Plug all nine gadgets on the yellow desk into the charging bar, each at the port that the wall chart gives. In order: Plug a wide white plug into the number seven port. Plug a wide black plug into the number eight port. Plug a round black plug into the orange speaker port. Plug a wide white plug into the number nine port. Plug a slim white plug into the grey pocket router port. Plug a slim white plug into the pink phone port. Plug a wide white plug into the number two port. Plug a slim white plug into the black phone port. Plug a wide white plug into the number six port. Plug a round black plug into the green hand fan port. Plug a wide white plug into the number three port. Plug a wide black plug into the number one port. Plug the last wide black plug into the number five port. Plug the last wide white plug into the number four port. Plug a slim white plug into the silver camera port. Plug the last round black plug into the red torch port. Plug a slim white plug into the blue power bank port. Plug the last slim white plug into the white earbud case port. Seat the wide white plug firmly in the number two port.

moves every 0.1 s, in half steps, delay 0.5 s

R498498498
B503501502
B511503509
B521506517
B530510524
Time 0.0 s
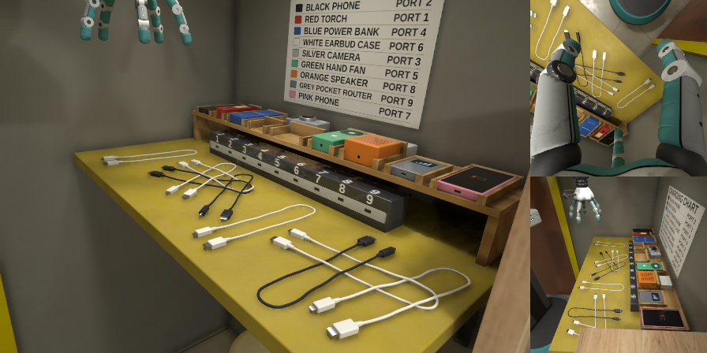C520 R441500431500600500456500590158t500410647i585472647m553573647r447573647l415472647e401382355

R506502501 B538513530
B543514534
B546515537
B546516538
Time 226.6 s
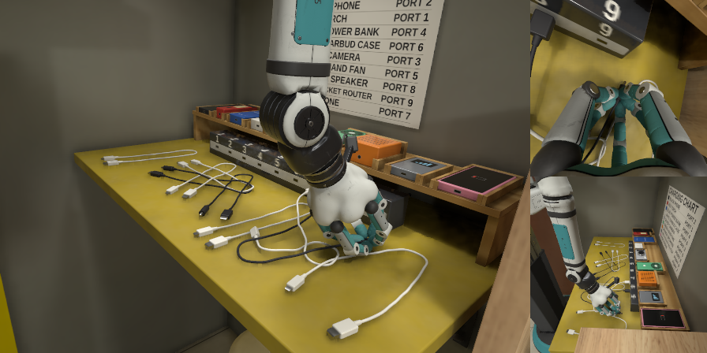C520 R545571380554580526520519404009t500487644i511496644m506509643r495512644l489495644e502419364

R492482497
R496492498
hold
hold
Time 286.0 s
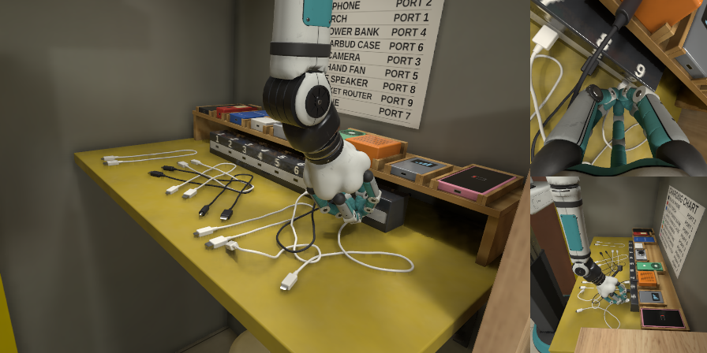C520 R543565395550577539544516412007t500489646i508497645m506509646r493510646l489495646e501415370

Rt500503499m497496498l503503498
hold
hold
R498500502496498502500
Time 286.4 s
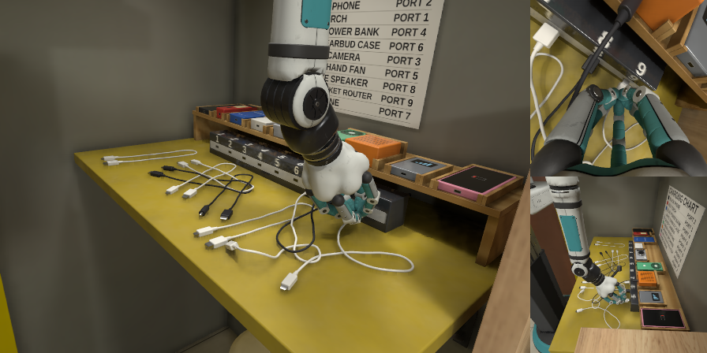C520 R542565394550577539545516412006t500489646i509497645m506509646r494509646l490495646e501415369

R500500502494498503500
R502500504496498504500
R502498504r503495497
R504498502t500501500i501500501m500499500r500499500l501502501
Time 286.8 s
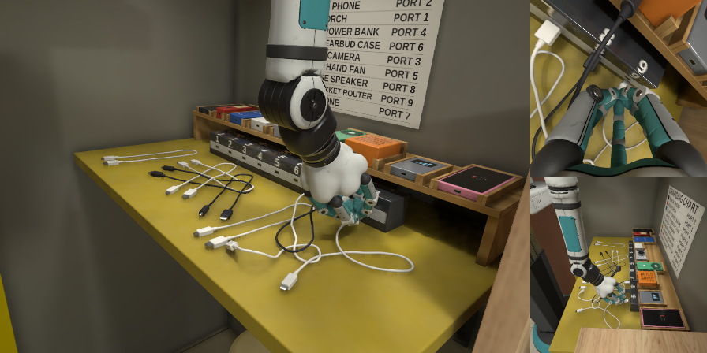C520 R542565394550577539545516412006t500489647i509497646m507509647r494509646l490495646e501416369

R504498502
R502498504
R502498504l502501499
Rr502498499
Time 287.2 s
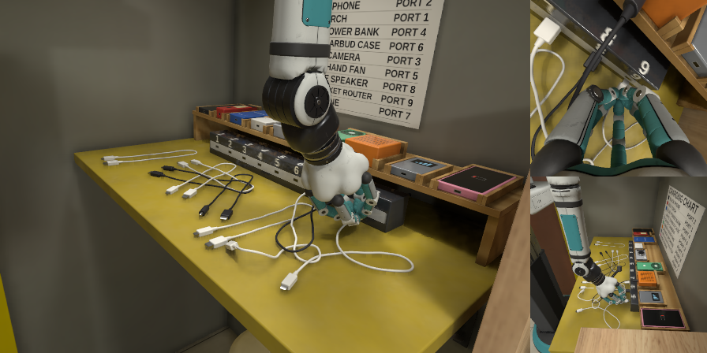C520 R543566394548579537546514412007t500489647i509497646m507509647r494509647l489495646e501415370

Rl503501498
Rr503497498l504501498
hold
Rl505502497
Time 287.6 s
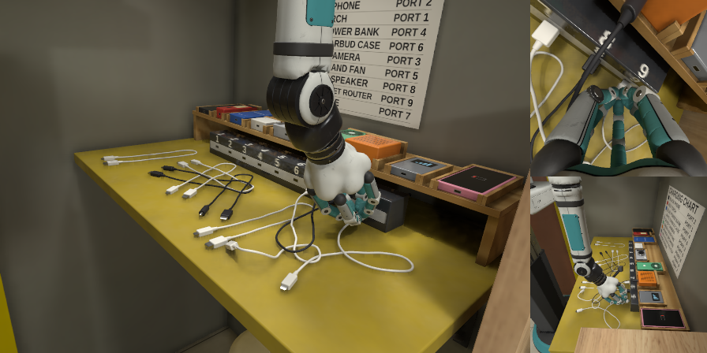C520 R543566395548580537545514412009t500488648i511497647m507510648r492510648l488496648e501415371

R498498500r504497498
R496498498r504496497l506502497
R494498495
R493498495l505503497
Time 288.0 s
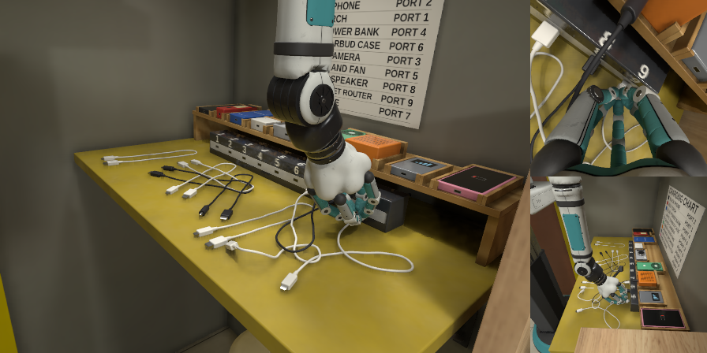C520 R543566395548580537545514412009t500488648i511497647m507510648r492510648l488496648e501415371

Rr503495497l503502498
Rl501501499
hold
hold
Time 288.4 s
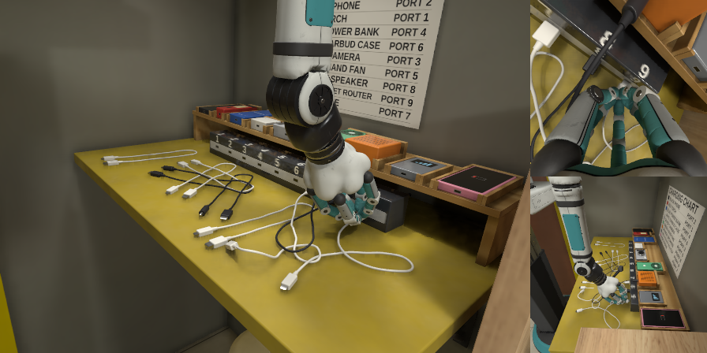C520 R543566395548580537545514412008t500488648i511497647m508510648r494510647l489496647e501415371

Rr500498499
hold
R498498498502502502500r500499500
R500498496506504505500
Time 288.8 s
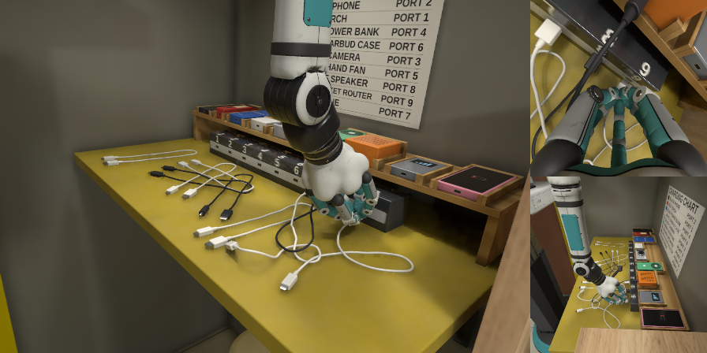C520 R542566395548579537546514412008t500488648i511497647m508510648r494509647l489496647e501415370

R503496494507504505500
R501496492509504505500
R501496494507504505500r500499499l503502499
hold
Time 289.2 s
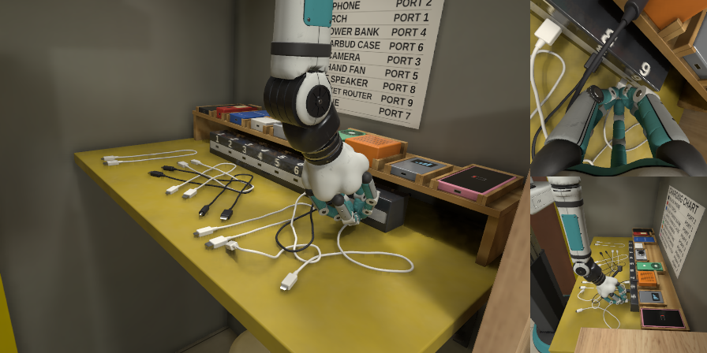C520 R542566395548580537545514412008t500488648i511497647m508510648r494509647l488496647e501415370

Rl504502499
Rl504502498
Rr501498499
Rr501497499
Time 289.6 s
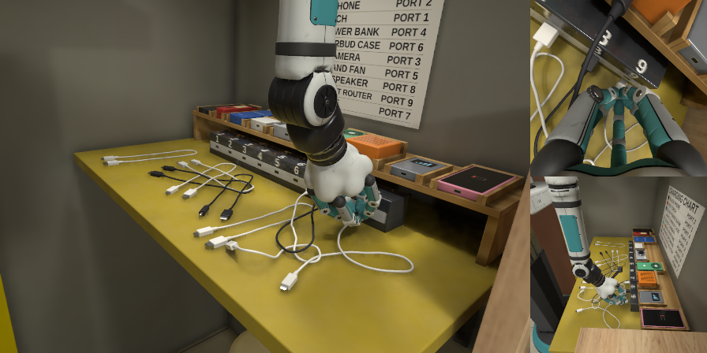C520 R543566393546579540541521412008t500488648i511497647m508510648r494510647l488496647e501415367

hold
hold
Rr501496499
hold
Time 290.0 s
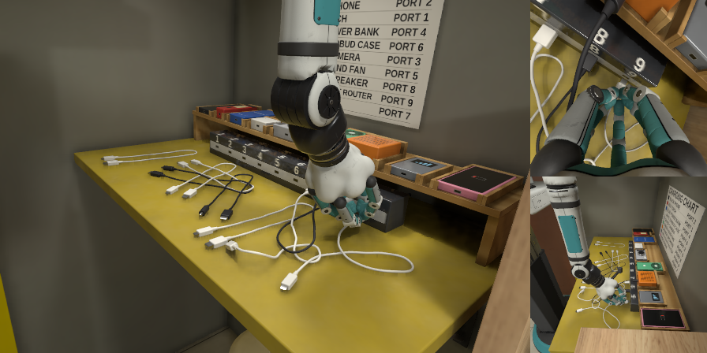C520 R543566393545579541541522411009t500488648i511497647m508510648r493510647l489496648e501415367

R498498500500502498500r501496498l504502497
Rl504503497
R494498501501504494500r501496498
R494496503499506490500
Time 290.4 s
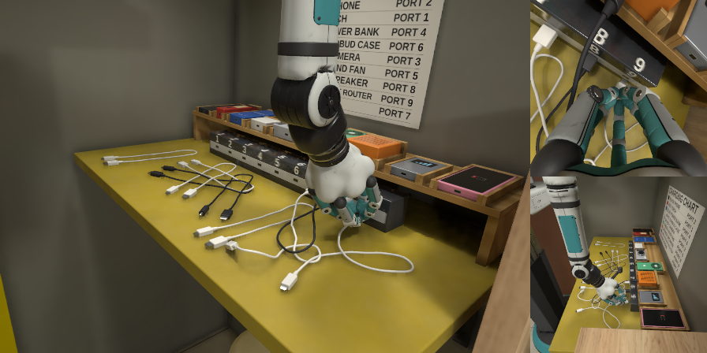C520 R543566393545579541541522411009t500488648i511497647m508510648r494510647l489496647e501415367

R494496503499506492500r500495498l505503497
R494498501501504494500l505504497
R496498500500502496500
Rr500495497
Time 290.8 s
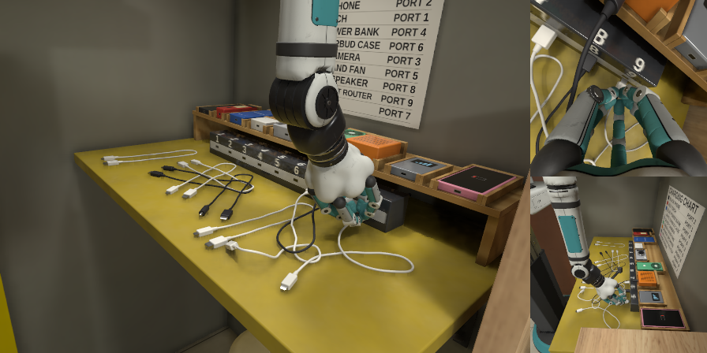C520 R543565393547579540540522411008t500488648i511497647m508510648r494510647l489496647e501415368

hold
Rr500494497l506504497
hold
Rl506505496
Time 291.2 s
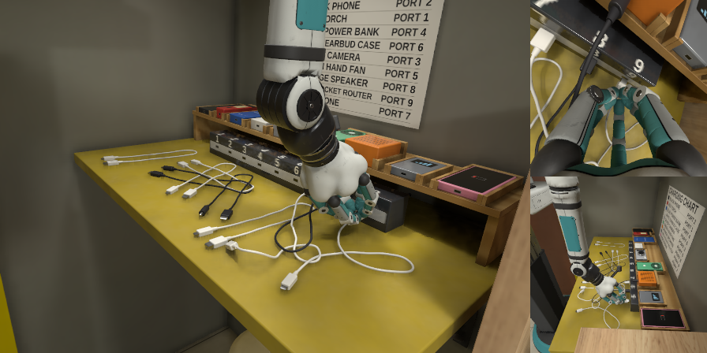C520 R542565394553576538538519409008t500488648i511497647m508510648r494510647l489496647e501416369

hold
Rr501493497l506505496
hold
R496500502
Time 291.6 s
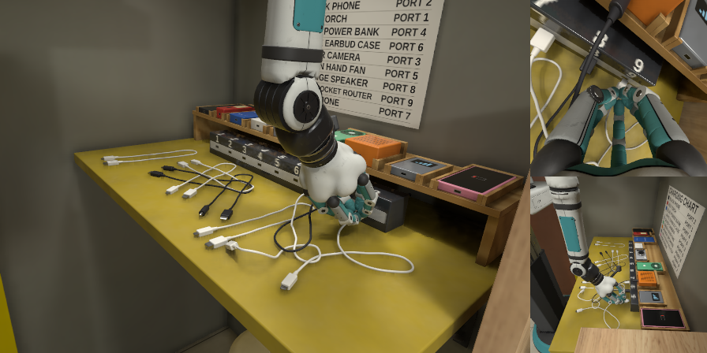C520 R543565394553576538538519409008t500488648i511497647m508510648r494510647l489496647e501416369

hold
Rr500492497l507506496
R498500500
hold
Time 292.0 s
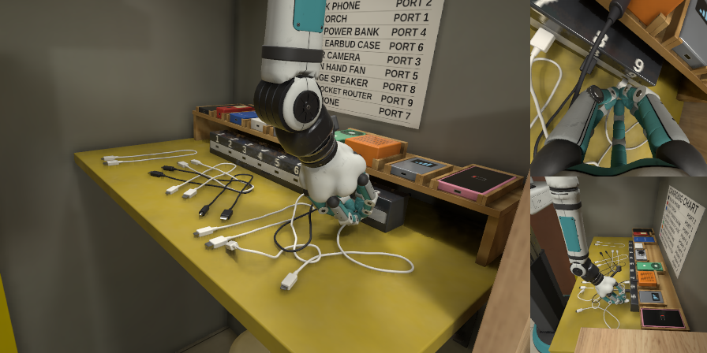C520 R543565394553576538538519409008t500488648i511497647m508510648r494510647l489496647e501416369

Rl507506495
Rr500491496
hold
Rl507507495
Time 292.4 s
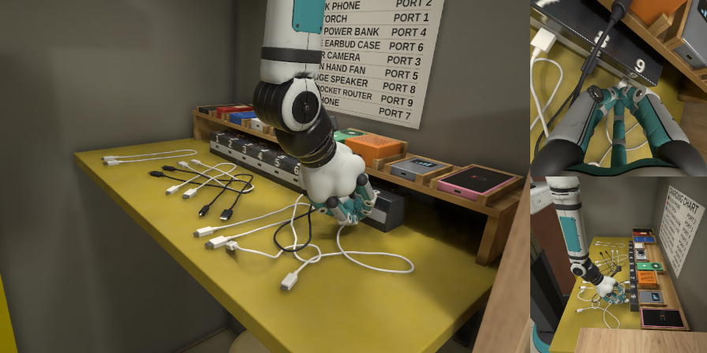C520 R542565394553576538538519409008t500488648i511497647m508510648r494510647l489496647e501416370

R500498502
R504498502l507507494
R504498502
R504496504r500490496l508507494
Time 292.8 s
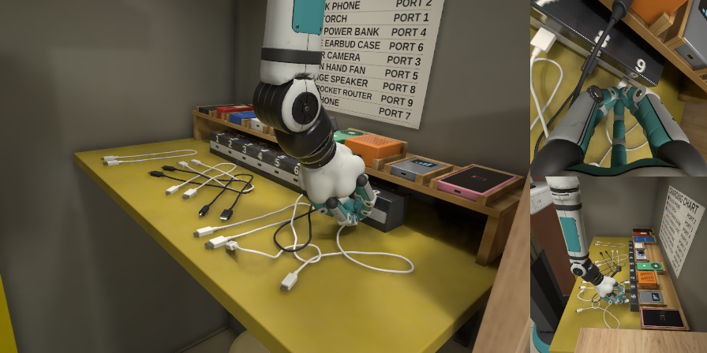C520 R542566394553576538538519409008t500488648i511497647m508510648r494510647l489496647e501417370

R504496504
R504496502r501490495l508508494
Rl509508494
hold
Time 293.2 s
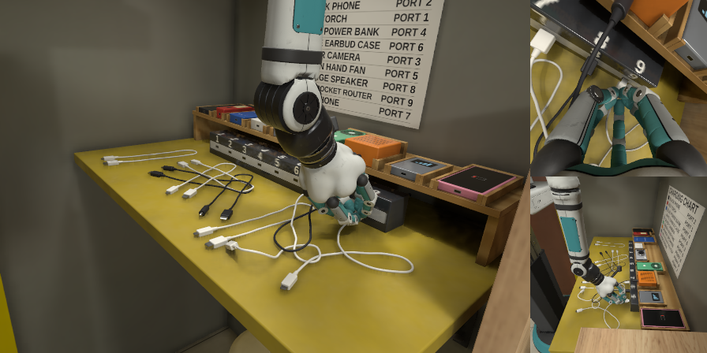C520 R543566395553576538538519409008t500488648i511497647m508510648r494510647l489496647e501417370

Rr501489495
hold
Rr501489494l510508494
R504496502498500498500
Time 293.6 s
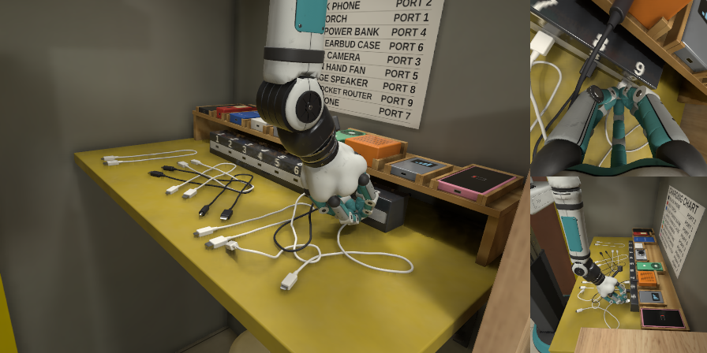C520 R543565395553576538538519409009t500488648i511497647m508510648r493510647l489496647e501416371

R507494505498498496500
R509492509496498496500r502488494l510509493
R511490509496498496500
R513490510497498494500l511509493
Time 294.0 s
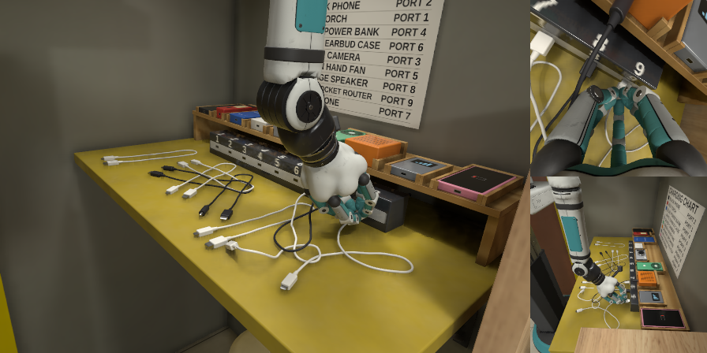C520 R543565395553576538538519409009t500488648i511497647m508510648r493510647l489496647e501416371

R513490512497498494500r503487493l512509492
R515490512497498494500
R513490510499498494500r504486493
R513492510499498494500r505485492l513508491
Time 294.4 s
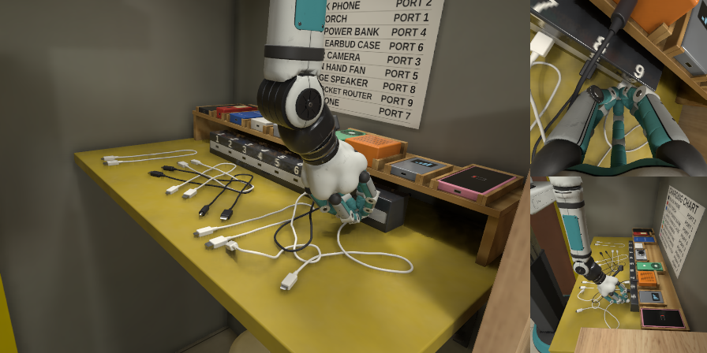C520 R544565396553576536539516409009t500488648i511497647m507510648r492510647l488496647e501416372

R513492510
R513494510r506484491l515507491
Ri499500500r507483490l515507490
Rl516507490
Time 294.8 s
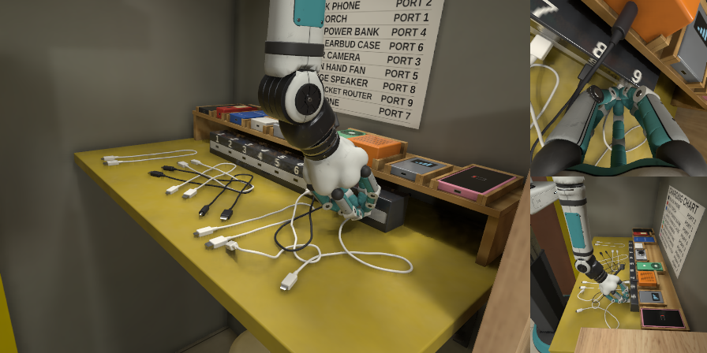C520 R545564397555576535541512409010t500488648i511497647m507510648r492511648l488497648e500415374

Rr508482489l517506489
R507494505
R502494500t500501499m499499499r508482488
R498496498t500498499i503499500m501501499r506485489l513505489
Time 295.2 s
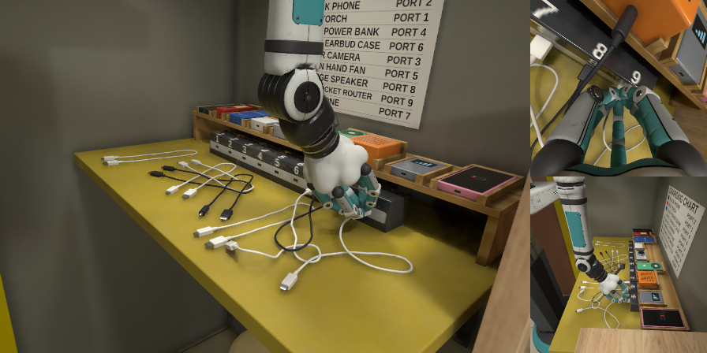C520 R545563397555576534541511409010t500488648i511497647m507510648r491511648l487498648e500414375

Rt500497499i504498500m502502499r504487489l511505490
Rr502487489l509505490
Rr501488491
Rt500499500i501500500l508506493
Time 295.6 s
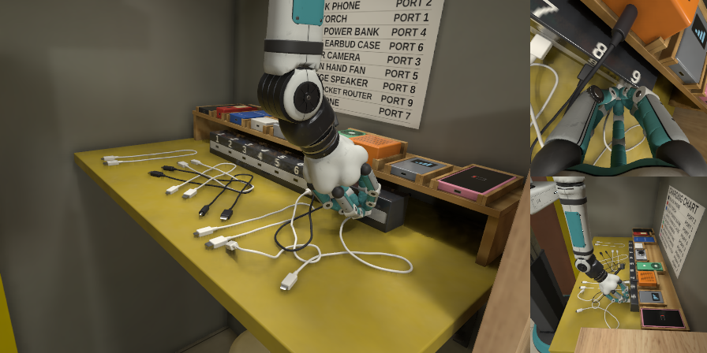C520 R545563397555576534541511409009t500488648i510497647m507510648r493511648l488497647e500414374

Rt500499500i501500500m500501500r500488493l506506494
R496494500t500497500i503499500m501503500r498491494l503505495
R494492497t500499500i501500500m500501500r498490494l504506496
R493492495t500496500i504499500m502503500r496498498l496503500
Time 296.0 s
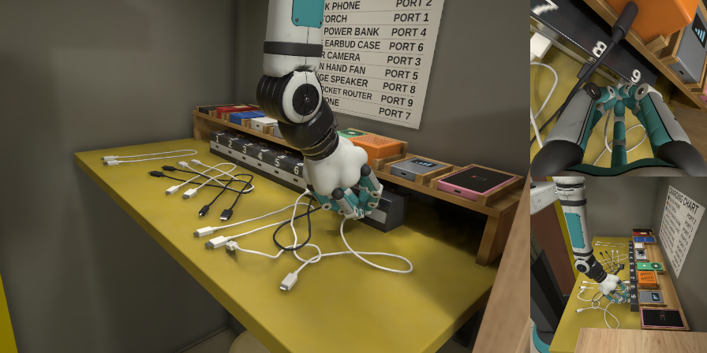C520 R545563397556575535541511410012t500485647i514495647m509512647r494511644l490495644e500415374

R489492491502498502500t500499500i501500500m501501500r496504504l493500505
R483488486504496504500t500496500i505499500m503504500r495509505l489498505
R480480482505492507500t500499500i501500500m501501500r498506504l494498504
R474470477507490509500t500496500i504498500m503503500r497507502l493497502
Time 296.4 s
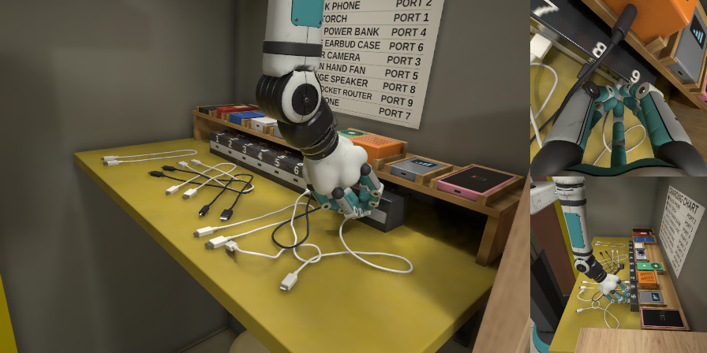C520 R544563397556575535541511410013t500483647i516495647m510514647r494507642l491496641e500414374

R473460475507490509500t500496500i504498500m503504500r497505501l494498501
R478468479505490507500t500496500r497504500
R487484488502488502500
R493492493500480500500
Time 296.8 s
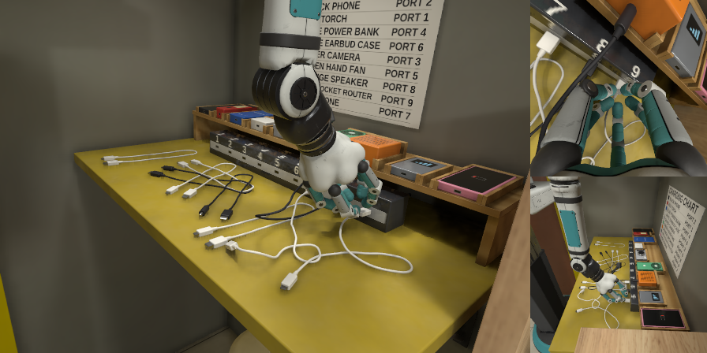C520 R541560394552576538544514411023t500480647i519494647m512516647r489514646l483495646e500411369

R495492489500470500500i501500500
R494492485500466500500
R492492485502464500500
R494490485502464500500
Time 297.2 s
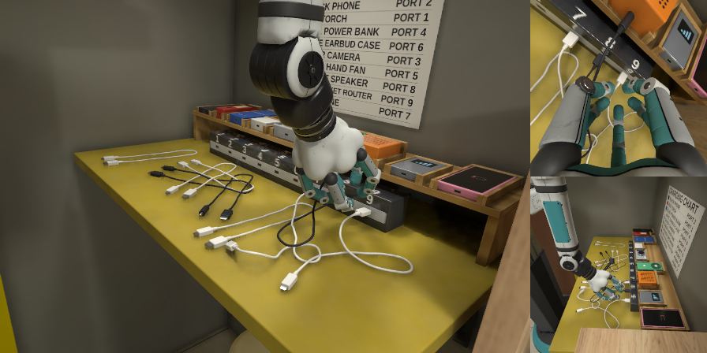C520 R537554390546577545550520416032t500476647i522492647m514520647r486519647l477493647e498405362

R492490485500464500500
R491490487500462500500
R491492487500462500500
R491492487500464500500
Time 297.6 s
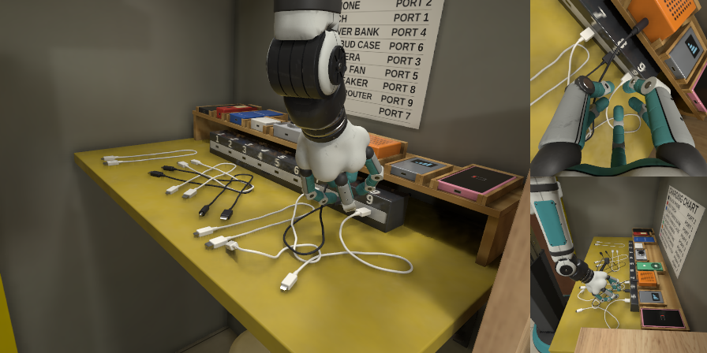C520 R535553388533577555569520431033t500476647i523492647m515520647r486519647l477493647e497404355

R491492487500464502500
R491492489500464502500
R491492489500464500500
R491494489500464500500
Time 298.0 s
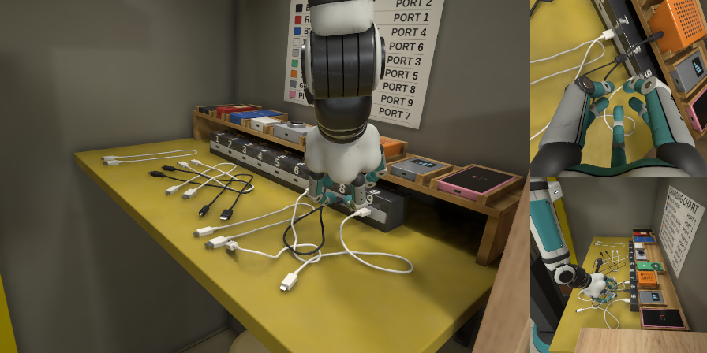C520 R534551385517576562586519453033t500476647i523492647m515520647r486519647l477493647e497405351

R491496491500464500500
R489496493500462500500
R486498496500462500500
R484498498500464500500
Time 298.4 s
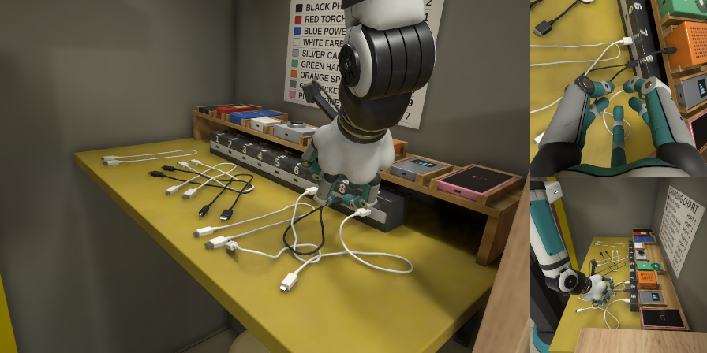C520 R532550382499577564596520478033t500476647i523492647m515520647r486519647l477493647e497407349

R484498498500464500500
R486498496500464500500
R487498494498464500500
R489498493498464500500
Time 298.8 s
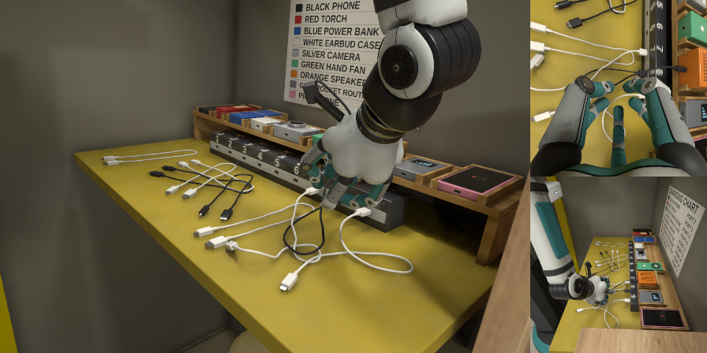C520 R529550380481577561598520506033t500476647i523492647m515520647r486519647l477493647e498410350

R489498491500464500500
R491498491500464500500
R491498491500464500500
R493498489500464500500
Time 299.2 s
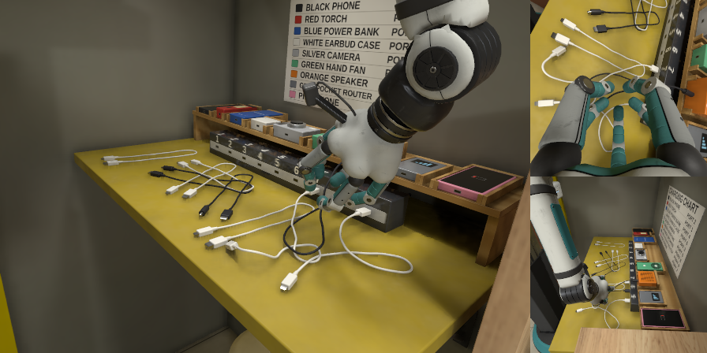C520 R526550379465577554593520532033t500476647i523492647m515520647r486519647l477493647e499412353

R493498487500464500500
R493498487500464500500
R494498485500464500500
R496498483498462500500
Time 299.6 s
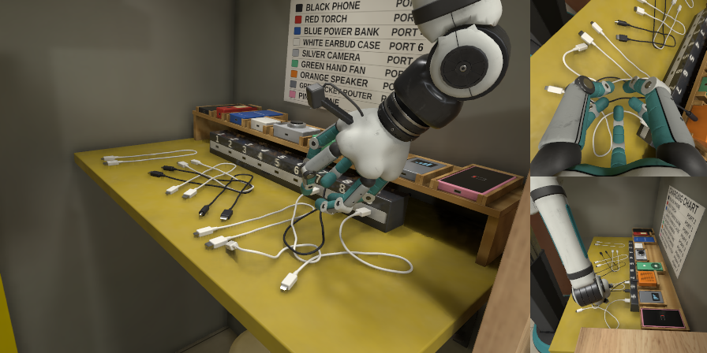C520 R524550377452577542580520556033t500476647i523492647m515520647r486519647l477493647e500415356

R498498484498462500500
R496498483500464500500
R496498483500464500500
R494498485500464500500
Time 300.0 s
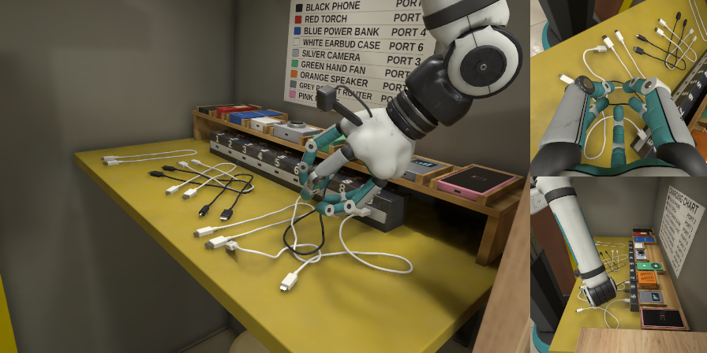C520 R523549373442577527561519576033t500476647i523492647m515520647r486519647l477493647e501418360

R491498487500464500500
R491498489498464500500
R491498489498464500500
R489500491500464500500
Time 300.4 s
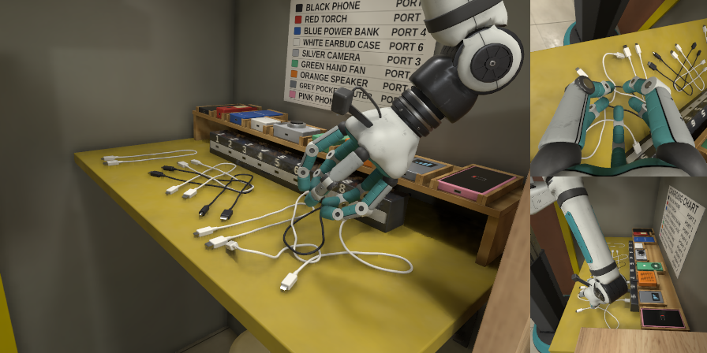C520 R523549369436577510538520591033t500476647i523492647m515520647r486519647l477493647e502419364

R489500491500464500500
R489502491500462500500
R489508489500464498500
R489514489498464498500
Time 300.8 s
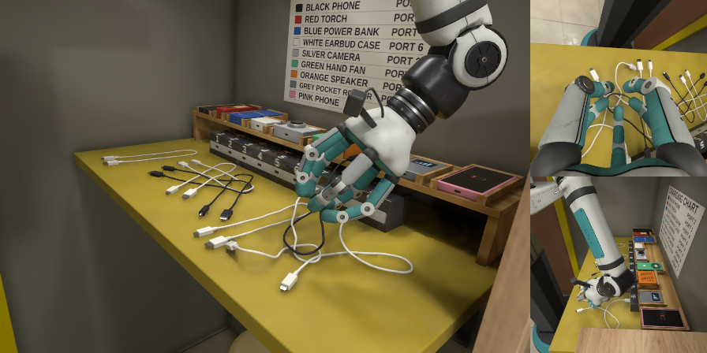C520 R521549365436576492511520597033t500476647i523492647m515520647r486519647l477493647e501419369

R489520491498464500500
R489524491500464500500
R489522489500464500500
R487522488500464500500
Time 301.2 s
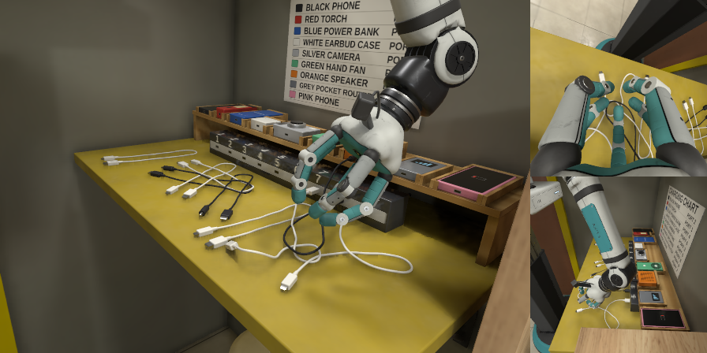C520 R520551363441577475484519597033t500476647i523492647m515520647r486519647l477493647e501417374

R489524491500464500500
R489524489500464500500
R489522491500464498500
R489516491500472498500
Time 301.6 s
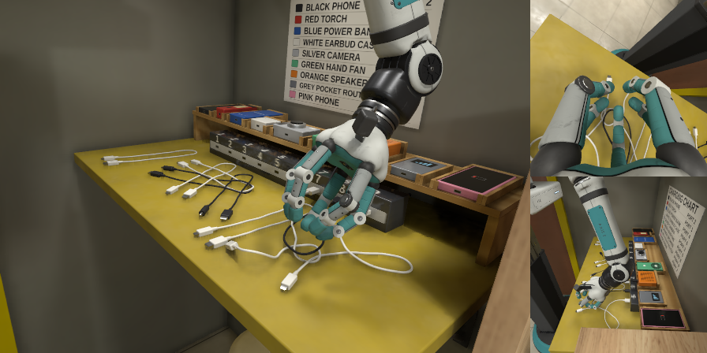C520 R518556360450576459458520589033t500476647i523492647m515520647r486519647l477493647e501418378

R493510493500480500500
R496506498500488500500
hold
hold
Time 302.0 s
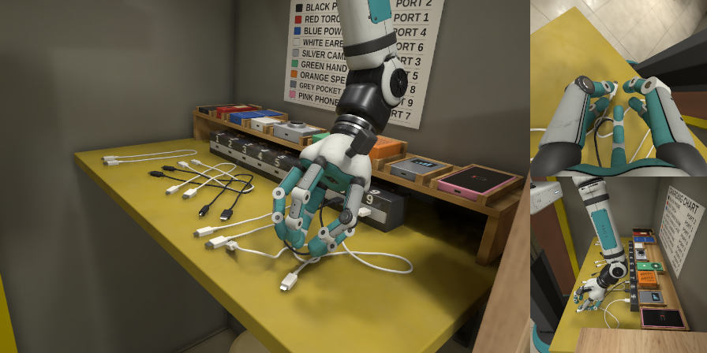C520 R516561357463577447435519574033t500476647i523492647m515520647r486519647l477493647e500420383

R495506493
R493514491500500498500
R493520491
R493522491498498498500
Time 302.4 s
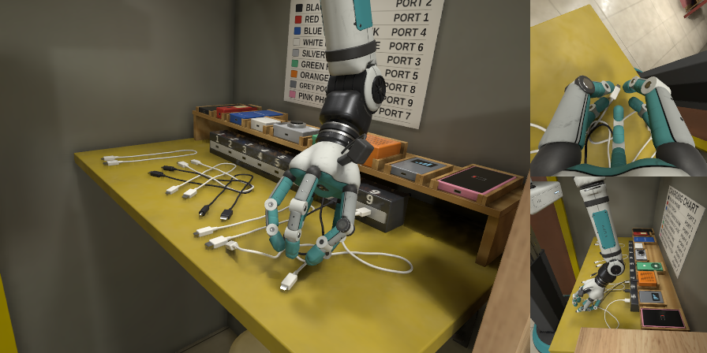C520 R516563356468577444428519567033t500476647i523492647m515520647r486519647l477493647e500420384

R493520493
R498512500500500500500t500502500i498501500m499499500r501499500l502500500
R501514508t500505500i495502500m497496500r503496500l505501500
R505516513t500508500i492503500m495493500r505493500l508503500
